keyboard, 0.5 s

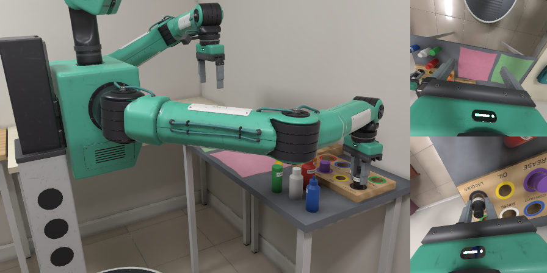R 433 494 978, 0 100 -1, -30 1 95, 29. L 9 229 1190, 0 100 0, -46 0 89, 110. Base. Camera 546, -1 33 94, 100 5 0

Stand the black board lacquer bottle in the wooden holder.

R> a1 f9 x10
